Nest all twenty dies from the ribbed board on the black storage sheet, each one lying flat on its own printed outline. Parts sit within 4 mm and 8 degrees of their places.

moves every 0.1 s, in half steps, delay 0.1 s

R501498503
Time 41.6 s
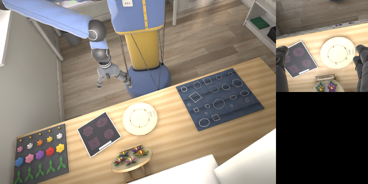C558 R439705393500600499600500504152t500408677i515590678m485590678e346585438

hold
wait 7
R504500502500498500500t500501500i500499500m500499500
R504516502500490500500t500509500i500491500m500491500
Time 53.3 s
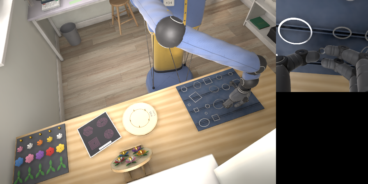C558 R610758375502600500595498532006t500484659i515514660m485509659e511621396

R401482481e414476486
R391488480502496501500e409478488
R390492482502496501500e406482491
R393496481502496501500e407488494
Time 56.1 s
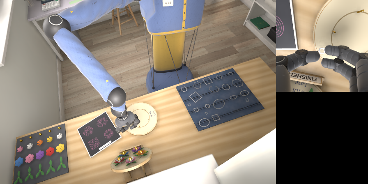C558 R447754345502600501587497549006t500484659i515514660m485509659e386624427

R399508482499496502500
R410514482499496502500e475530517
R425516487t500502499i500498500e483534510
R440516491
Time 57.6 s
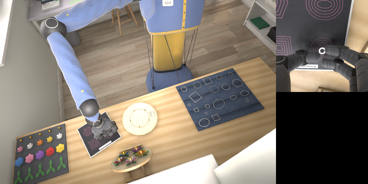C558 R419760340501600501585498552005t500484658i515515661m485509659e380631432

hold
R502504501
R503512499
R504514500
R504510502
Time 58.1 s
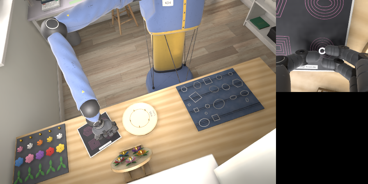C558 R419762339501600501585498552005t500484658i515515661m485509659e380631432

hold
hold
hold
hold
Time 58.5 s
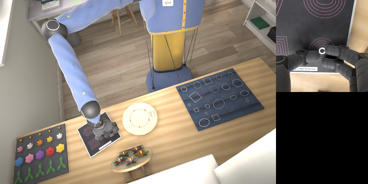C558 R419764339501600501585498552005t500484658i515515661m485509659e380632431

hold
Rt500501500i500499500
R502498501t500499500i500501500m500501500
Rt500497500i500502500m500503500
Rt500496500i500504500m500504500
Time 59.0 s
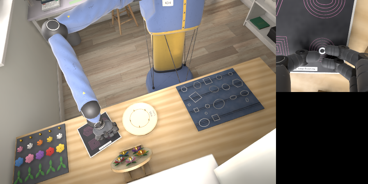C558 R419764339501600501585498552006t500484658i515515661m485510659e380632431

Ri500504500m500504500
Ri500504500
hold
Ri500501500
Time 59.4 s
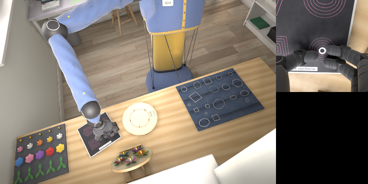C558 R419764339501600501585498552014t500481658i515519661m485514659e380632431

R501496503
R501494503
R501488503
R501482503i500499500m500503501
hold
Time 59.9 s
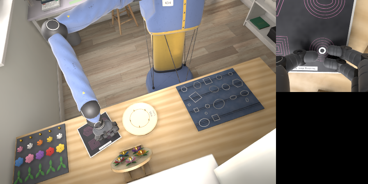C558 R419762339501600501585498552014t500480658i515519661m485515659e380632432

R504492502i500499499m500503501
hold
R502496501
hold
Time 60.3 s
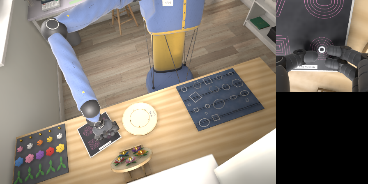C558 R419762339501600501585498552015t500480658i515518660m485517660e380632432

hold
R510486507t500495500i500505500m500506500
R523474512500498500500
R545466522
R568466534i500502500e506488496
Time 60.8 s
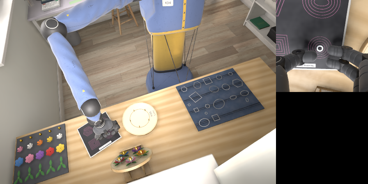C558 R421760340502600501585498552022t500477659i515522660m485521660e380631432

R585470544e510486493
R595474548e514490489
R600484551e515494487
R600494551
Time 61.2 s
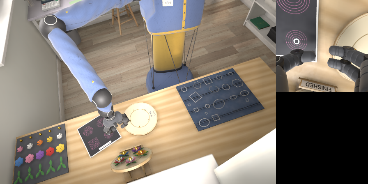C558 R440753350501600500585499553026t500475658i515523660m485523660e381626431

R600498551
R602498551
R600496551e533502471
R603496550e539500467
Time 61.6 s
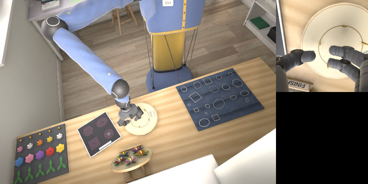C558 R462754360501600501585499553026t500475658i515523660m485523660e387627426

R600496551e544502465
R598498550e541506468
R600496551e546504466
R602498551
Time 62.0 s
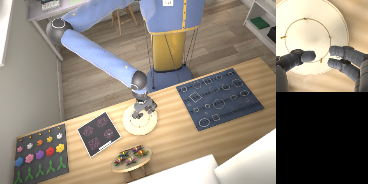C558 R483753370501600501585499553026t500475658i515523660m485523660e397626418

R602498551500498500500
R600498551
R601496549e568504460
R600498551e567502462
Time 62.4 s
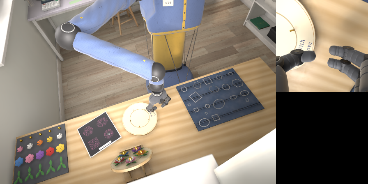C558 R504753380501600501585499553026t500475658i515523660m485523660e411627409

R600498551e573506462
R598500550e580510463
R600500551e583508465
R602500551
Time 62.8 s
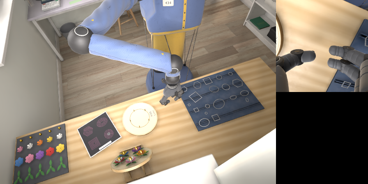C558 R523754389501600501585499553026t500475658i515523660m485523660e423627403

R602498551
R602498551
R600500551e598510476
R600500551
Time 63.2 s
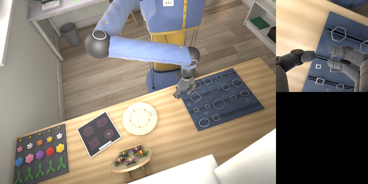C558 R547754401501600501585499553026t500475658i515523660m485523660e449630394

R600498551
R600500551
R603498550e616484494
R600500551e624462502
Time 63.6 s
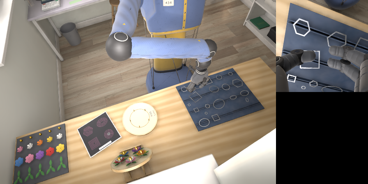C558 R568755411501600501585498553026t500475658i515523660m485523660e472630391

R600498551e616480505
R600498551e604506507
R598500550
R598500550498498499500
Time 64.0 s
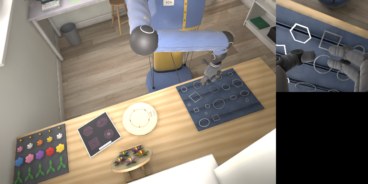C558 R590755421501600501585499553026t500475658i515523660m485523660e497628392

R601498549
R600500551e602512521
R595504548e594512524
R586506542e582516523
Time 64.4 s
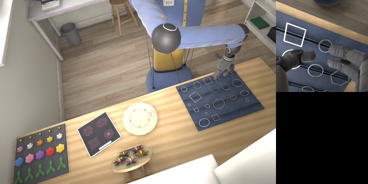C558 R611755432500600501584499554026t500475658i515523660m485523660e519630396

R571508538e565522520
R555508529e553514519
R533514519
R516514509
